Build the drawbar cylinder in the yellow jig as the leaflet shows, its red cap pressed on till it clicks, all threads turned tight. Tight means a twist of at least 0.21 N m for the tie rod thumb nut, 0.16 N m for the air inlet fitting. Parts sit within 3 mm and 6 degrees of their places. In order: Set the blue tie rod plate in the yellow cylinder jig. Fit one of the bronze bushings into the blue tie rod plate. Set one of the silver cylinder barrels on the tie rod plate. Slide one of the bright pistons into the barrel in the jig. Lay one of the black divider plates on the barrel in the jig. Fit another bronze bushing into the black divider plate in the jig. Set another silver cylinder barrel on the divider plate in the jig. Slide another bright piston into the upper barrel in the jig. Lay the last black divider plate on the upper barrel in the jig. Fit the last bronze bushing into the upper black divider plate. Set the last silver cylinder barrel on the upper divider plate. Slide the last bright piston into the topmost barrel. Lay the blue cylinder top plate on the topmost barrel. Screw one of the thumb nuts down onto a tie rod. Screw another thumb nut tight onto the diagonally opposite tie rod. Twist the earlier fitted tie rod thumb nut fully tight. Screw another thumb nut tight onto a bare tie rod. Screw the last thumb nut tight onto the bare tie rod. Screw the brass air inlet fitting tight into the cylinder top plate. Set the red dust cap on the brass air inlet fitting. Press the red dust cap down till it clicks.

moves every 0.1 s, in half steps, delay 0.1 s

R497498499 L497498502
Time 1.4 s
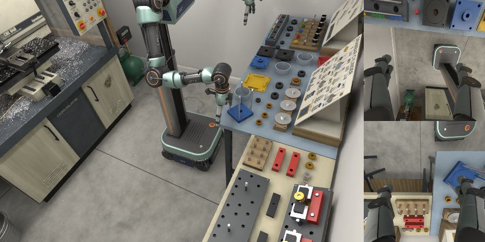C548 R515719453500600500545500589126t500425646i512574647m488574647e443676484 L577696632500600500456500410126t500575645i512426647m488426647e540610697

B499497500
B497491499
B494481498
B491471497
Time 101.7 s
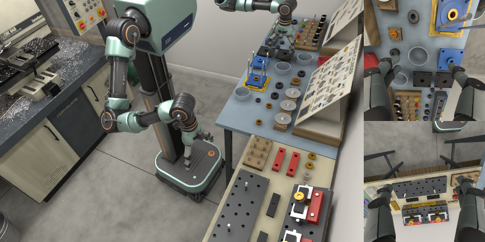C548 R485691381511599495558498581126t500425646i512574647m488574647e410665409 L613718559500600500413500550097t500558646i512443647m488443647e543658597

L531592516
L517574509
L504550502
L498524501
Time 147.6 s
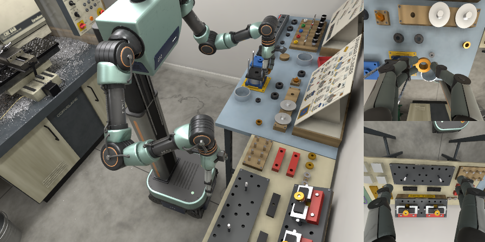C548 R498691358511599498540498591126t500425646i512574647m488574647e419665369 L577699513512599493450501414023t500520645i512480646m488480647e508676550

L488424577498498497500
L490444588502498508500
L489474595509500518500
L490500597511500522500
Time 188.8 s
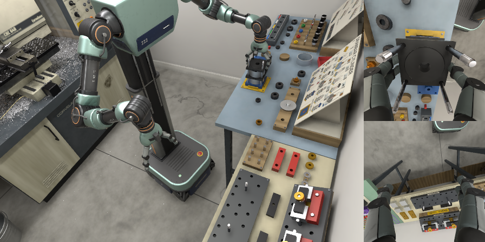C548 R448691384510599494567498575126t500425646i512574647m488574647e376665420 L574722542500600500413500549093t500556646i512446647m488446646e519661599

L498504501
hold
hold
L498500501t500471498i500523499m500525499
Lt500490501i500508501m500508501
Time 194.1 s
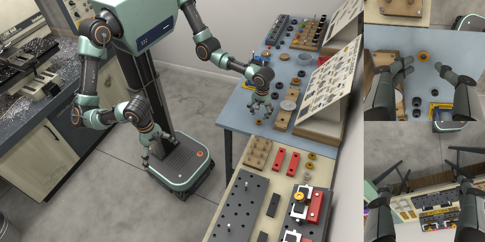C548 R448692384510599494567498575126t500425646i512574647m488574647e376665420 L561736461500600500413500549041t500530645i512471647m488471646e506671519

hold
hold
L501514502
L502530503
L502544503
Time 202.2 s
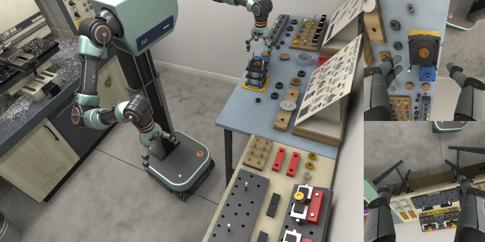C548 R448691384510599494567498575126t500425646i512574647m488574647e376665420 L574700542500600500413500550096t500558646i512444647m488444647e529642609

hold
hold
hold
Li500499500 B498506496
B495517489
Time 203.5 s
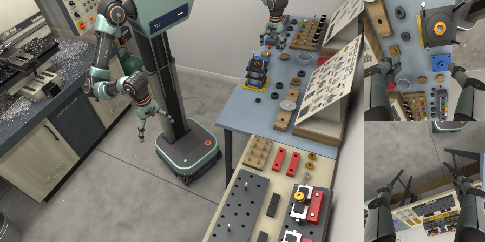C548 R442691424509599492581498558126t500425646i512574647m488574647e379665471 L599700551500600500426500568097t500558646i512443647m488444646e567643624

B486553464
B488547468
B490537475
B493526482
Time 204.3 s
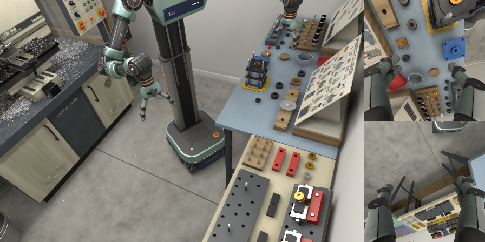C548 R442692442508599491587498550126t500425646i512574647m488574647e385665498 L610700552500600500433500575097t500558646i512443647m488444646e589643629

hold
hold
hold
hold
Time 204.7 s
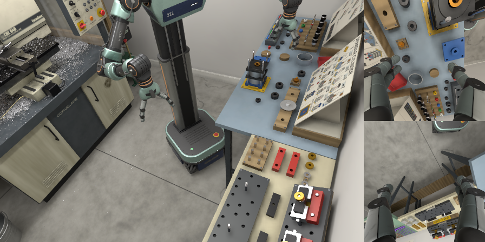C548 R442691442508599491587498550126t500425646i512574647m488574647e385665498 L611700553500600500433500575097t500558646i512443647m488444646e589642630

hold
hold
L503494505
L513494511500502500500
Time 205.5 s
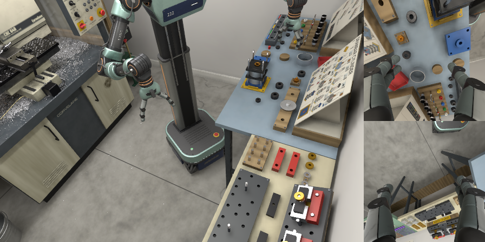C548 R442691442508599491587498550126t500425646i512574647m488574647e385665498 L622706559499600500438500579097t500558646i512443647m488444646e590639631

L578560544499514498500
L579560546499514498500
L580560548499514498500
L581560545499514498500
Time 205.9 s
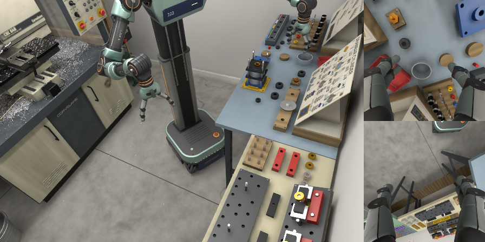C548 R442691442508599491587498550126t500425646i512574647m488574647e385665498 L641721570499600499448500585097t500558646i512443647m488444646e588646628

L577560542501514497500
L569556538501512497500
L547546528501508497500
L524532513501504497500
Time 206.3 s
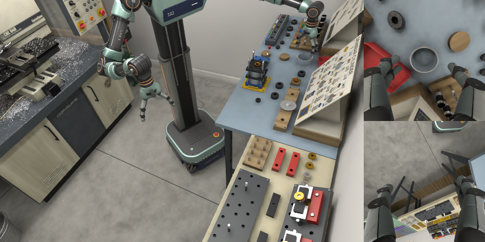C548 R442691442508599491587498550126t500425646i512574647m488574647e385665498 L654733577499600499454500589097t500558646i512443647m488444646e587653617

L509516507
hold
hold
L498496501500500500500
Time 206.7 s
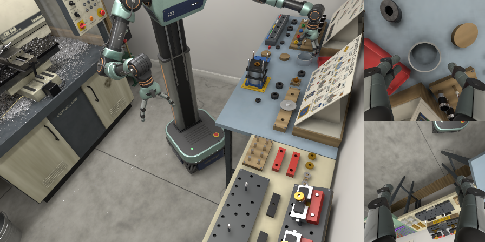C548 R442691442508599491587498550126t500425646i512574647m488574647e385665498 L655734577500600500454500589097t500558646i512443647m488444646e587654614

hold
hold
hold
hold
L497514502
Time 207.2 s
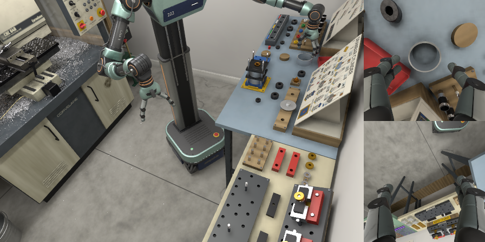C548 R442691442508599491587498550126t500425646i512574647m488574647e385665498 L655734577500600500454500589097t500558646i512443647m488444646e587654614

L498530504
L498544501
L500548500
L497540499
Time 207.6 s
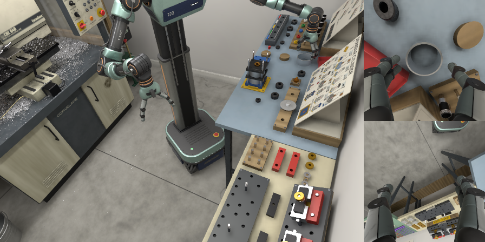C548 R442691442508599491587498550126t500425646i512574647m488574647e385665498 L655743577499600500454500589097t500558646i512443647m488444646e587657608

L498528501
L498512501
hold
hold
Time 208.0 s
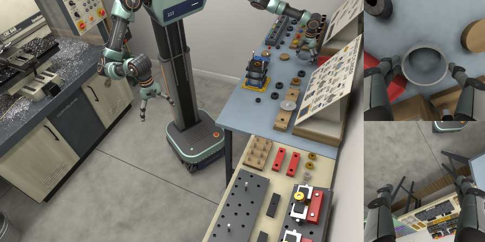C548 R442691442508599491587498550126t500425646i512574647m488574647e385665498 L655747577500600500454500589097t500558646i512443647m488444646e586658604

hold
Lt500495500i500503500m500505500
Lt500488500i500511500m500512500
Li500511500m500512500
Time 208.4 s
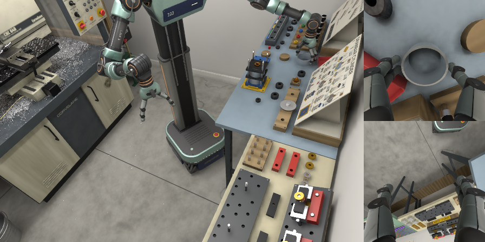C548 R442691442508599491587498550126t500425646i512574647m488574647e385665498 L655747577500600500454500589084t500551646i512450647m488451646e586658604

Lt500495500i500511500m500511500
Lt500502500i500500499m500503500
Lt500495500i500503500m500506500
Lt500486500i500507500m500509500
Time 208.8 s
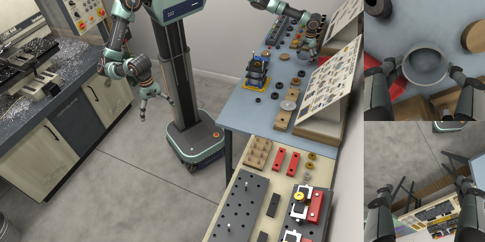C548 R442691442508599491587498550126t500425646i512574647m488574647e385665498 L655747577500600500454500589081t500551646i512452647m488452646e586658604

Lt500485500i500509500m500511500
L498494501t500482499i500513499m500516499
L498480501
L496460500
L487432494499496498500i500512500
L476410487500492500500
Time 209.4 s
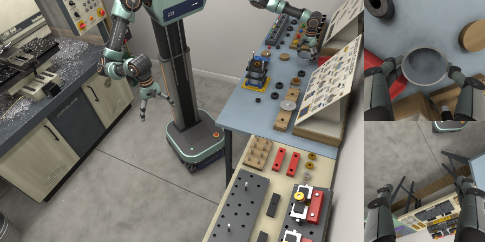C548 R442691442508599491587498550126t500425646i512574647m488574647e385665498 L654739576500600500453500588080t500551646i512453646m488453646e586656612

L457408475500490500500
L442414462500486500500
L431422455498482501500
L427426453499480503500
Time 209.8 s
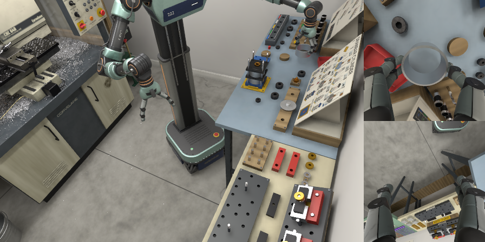C548 R442691442508599491587498550126t500425646i512574647m488574647e385665498 L645724570501600500446500584080t500551646i512453647m488453646e587649625

L425428452499480503500
L426428451500480500500
L427428453500480500500
L427428453498480501500
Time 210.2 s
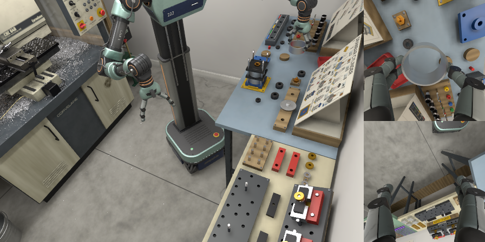C548 R442691442508599491587498550126t500425646i512574647m488574647e385665498 L629709560501600500435500576080t500551646i512453647m488453646e589643628

L430430453498480501500
L428430454498480501500
L420432457498478501500
L416442469501478502500
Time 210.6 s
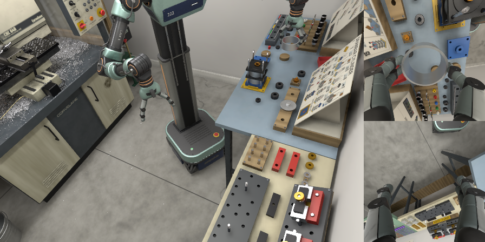C548 R442691442508599491587498550126t500425646i512574647m488574647e385665498 L614694550501600500424501565080t500551646i512453647m488453646e590645625

L405454485501478502500
L399466502500478500500
L396482521500478500500
L399496530499478503500
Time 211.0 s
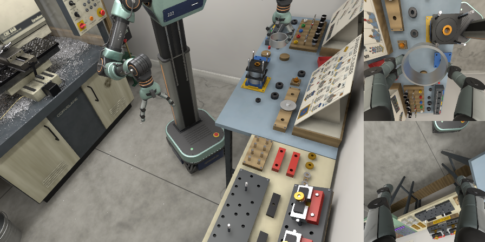C548 R442692442508599491587498550126t500425646i512574647m488574647e385665498 L594686547501600500415501552080t500551646i512453647m488453646e588649625

L417516529499482503500
L439532523501488502500
L462540514501492502500
L484536505
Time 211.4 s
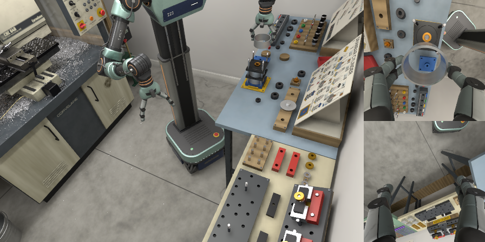C548 R442691442508599491587498550126t500425646i512574647m488574647e385665498 L578690552500600500409500542080t500551646i512453647m488453646e581655629

L495524503
hold
hold
hold
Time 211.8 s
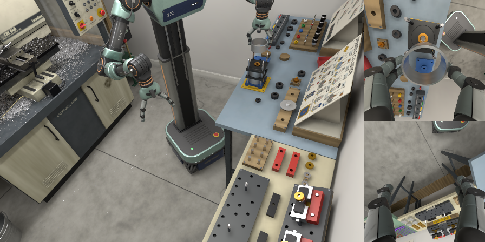C548 R442691442508599491587498550126t500425646i512574647m488574647e385665498 L577695552500600500409500541080t500551646i512453647m488453646e578658629

L499498503 B500500495
B500500482
B501500467
B501501462
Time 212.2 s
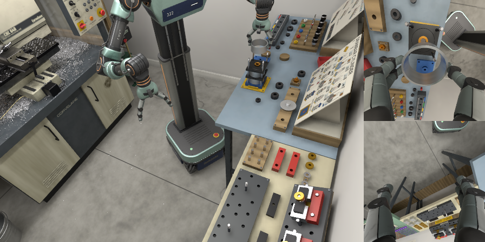C548 R433691444507599491590498544126t500425646i512574647m488574647e381665502 L575695545500600500412500547080t500551646i512453647m488453646e580657623

B501501472
hold
hold
hold
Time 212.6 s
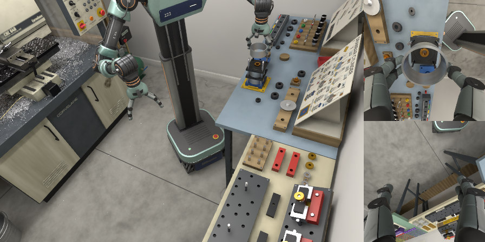C548 R428692445507599491591498541126t500425646i512574647m488574647e377665506 L573695541500600500413500550080t500551646i512453647m488453646e582658617

hold
hold
hold
hold
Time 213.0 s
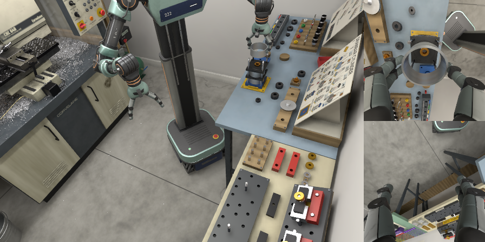C548 R429692445507599490591498541126t500425646i512574647m488574647e378665506 L574695541500600500413500550080t500551646i512453647m488453646e582658617

hold
hold
hold
hold
L499512503
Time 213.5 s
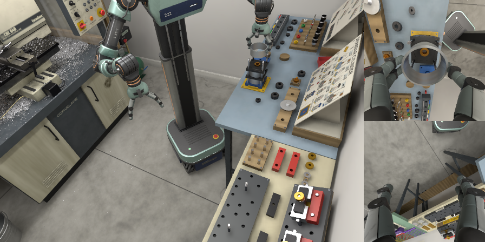C548 R429691445507599490591498541126t500425646i512574647m488574647e378665506 L574695541500600500413500550080t500551646i512453647m488453646e582658617

L499528503
L497550502
L497564502
L497556502
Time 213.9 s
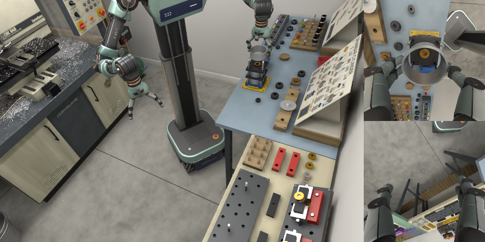C548 R429691445507599490591498541126t500425646i512574647m488574647e378665506 L574703541499600500413499550080t500551646i512453647m488453646e573665618

L499538503
L499518503
hold
hold
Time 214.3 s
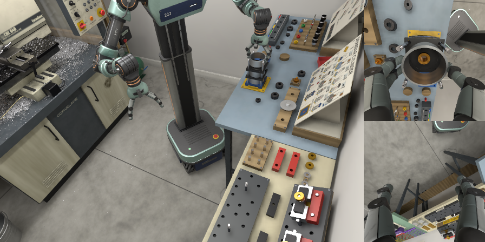C548 R429691445507599490591498541126t500425646i512574647m488574647e378665506 L573710541500600500413500550080t500551646i512453647m488453646e568668619

hold
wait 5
L501506502
L501514502
L501516502
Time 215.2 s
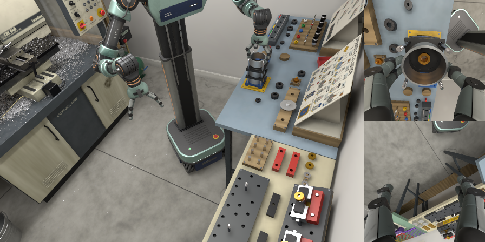C548 R429691445507599490591498541126t500425646i512574647m488574647e378665506 L574711541500600500413500550080t500551646i512453647m488453646e567669619

L501512502
L499510503
L498508501
L498504501
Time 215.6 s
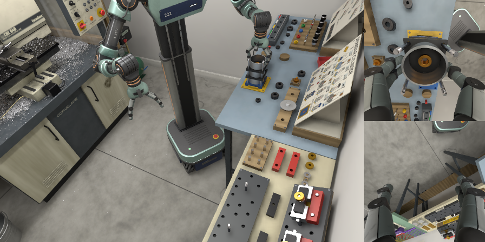C548 R429691445507599490591498541126t500425646i512574647m488574647e378665506 L574715541500600500413500550080t500551646i512453647m488453646e565670619

L499500503
hold
hold
L499500503t500491500i500506500m500508500
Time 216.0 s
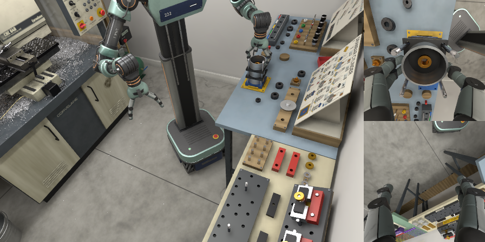C548 R429692445507599490591498541126t500425646i512574647m488574647e378665506 L574715541500600500413500550082t500551645i512452647m488452647e565670619

L499502503t500499500i500500501m500500501
L499500503t500501500i500498500m500498500
L499496503t500503500i500497500m500497500
L501484502t500504500i500497500m500497500
L501470502t500505500i500494500m500494500
L499452503t500503500i500495500m500495500
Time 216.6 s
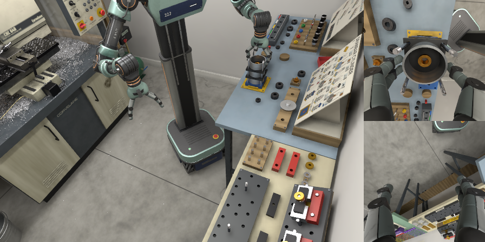C548 R429692445507599491591498541126t500425646i512574647m488574647e378665506 L574711541500600500413500550092t500556646i512447647m488447647e567669619

L498436501t500501500m500497500
L500442500
L501460502
L499478503
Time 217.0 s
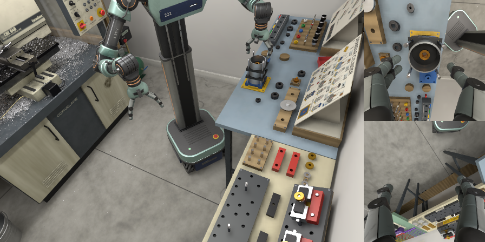C548 R429691445507599490591498541126t500425646i512574647m488574647e378665506 L574701541500600500413500550094t500556646i512445647m488445647e577663618

hold
hold
hold
L502482499t500490500i500508500m500508500
L503468493t500486500i500511500m500511500
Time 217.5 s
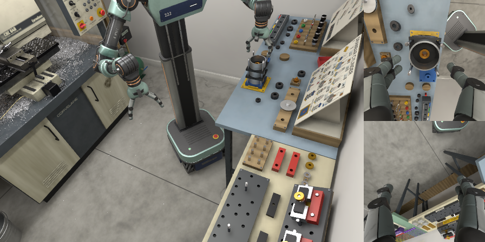C548 R429691445507599490591498541126t500425646i512574647m488574647e378665506 L574700541500600500413500550093t500556646i512445647m488445647e578661618

L512468477495500499500i500511500m500511500
L519480458489500497500i500511500m500511500
L528506439486500497500i500512500m500512500
L535528423486500497500t500497500i500512500m500512500
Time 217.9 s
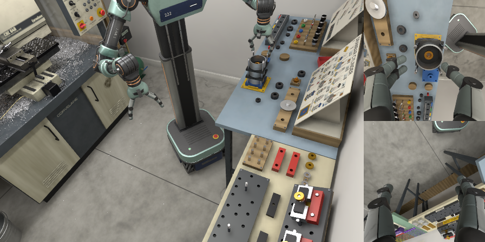C548 R429691445507599490591498541126t500425646i512574647m488574647e378665506 L578695532501600494413504550064t500543646i512461647m488461647e577665610

L540540411t500494500i500512500m500512500
L540542408t500489500i500505500m500505500
L540542408504502500500t500488500i500506500m500506500
L540544408507502500500t500495500i500502500m500502500
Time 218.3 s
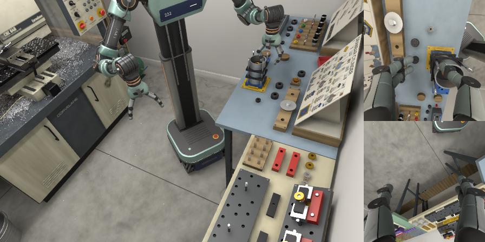C548 R429691445507599490591498541126t500425646i512574647m488574647e378665506 L587704513501600492414505550044t500533646i512471647m488471647e565677588

L539542409510502501500t500497499i500507499m500507499
L540542408512502500500t500496500i500503500m500502500
L540540411509502499500t500495499i500503499m500503499
L539544414t500489497i500507498m500507498
